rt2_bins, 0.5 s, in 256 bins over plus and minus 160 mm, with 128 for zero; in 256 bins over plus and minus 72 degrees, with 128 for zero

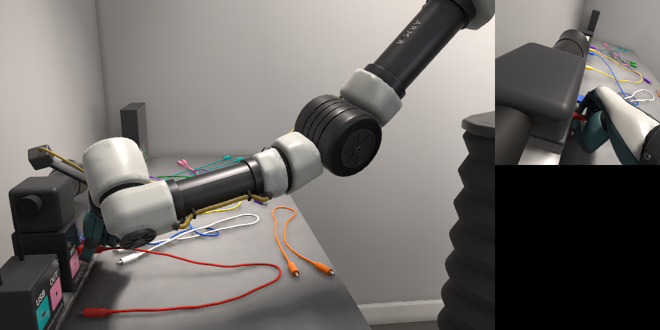R 502 -532 818, 31 -24 -92, -60 -80 1, 4, tips 18 34 106, 18 61 108, 7 44 71, -10 40 64, -22 40 56. Base. Camera 651 95 1132, -58 -77 -26, -80 60 0

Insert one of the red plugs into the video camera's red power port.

0 110 135 127 128 129 137 250 127 132 128 128 128 128 128 128 129 128 128 128 128 127 130 128 128 128
